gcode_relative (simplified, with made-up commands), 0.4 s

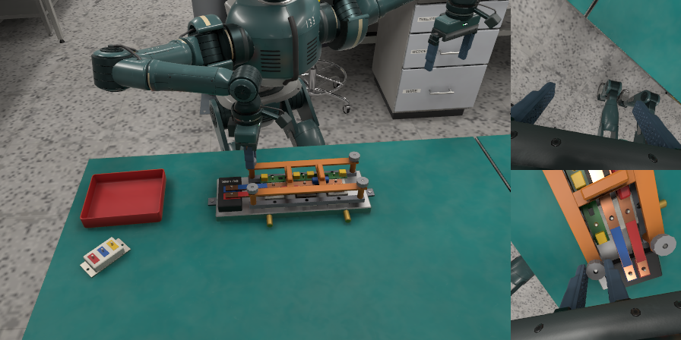R 390 -238 93, 0 0 -100, 86 -50 0, 24. L 360 340 197, 0 -1 -100, 8 -100 1, 110. Base. Camera 1143 -520 780, -69 27 -67, 40 92 -4

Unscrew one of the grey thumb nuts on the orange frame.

T1 G91 G1 X0.0 Y0.0 Z0.0 A0.2 B-0.2 C51.2 S18.5
